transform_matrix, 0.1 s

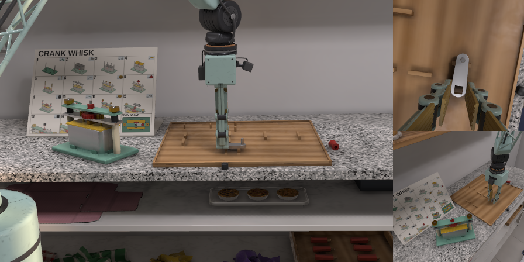R 54 -713 46, 0 0 -100, -77 64 0, 27. Base. Camera -1131 209 492, 79 -55 -27, -58 -81 -3
matrix: -0.640 -0.769 0.004 0.054 -0.769 0.640 0.000 -0.713 -0.003 -0.003 -1.000 0.046; gripper: 0.027
base: 0.000 0.000 0.000

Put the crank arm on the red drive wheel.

matrix: -0.640 -0.769 0.004 0.056 -0.769 0.640 0.000 -0.711 -0.002 -0.003 -1.000 0.054; gripper: 0.000
